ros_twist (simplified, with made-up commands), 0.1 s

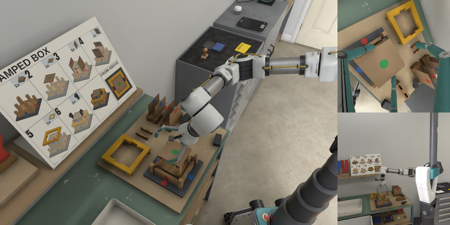R 672 -129 175, 40 -27 -88, -14 -96 24, 119, tips 0 -63 200, 61 35 200, -56 33 200. Base. Camera 721 468 1027, -5 -68 -73, -100 6 1

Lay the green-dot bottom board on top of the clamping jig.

twist: {linear: {x: 0.002, y: -0.001, z: -0.029}, angular: {x: 0.00, y: 0.00, z: 0.04}}
gripper: {position: 0.104}
thumb: {thumb_x: 0.000, thumb_y: 0.000, thumb_z: 0.000}
index: {index_x: 0.000, index_y: 0.000, index_z: 0.000}
middle: {middle_x: 0.000, middle_y: 0.000, middle_z: 0.000}
cmd_vel: {linear: {x: 0.000, y: 0.000}, angular: {z: 0.00}}
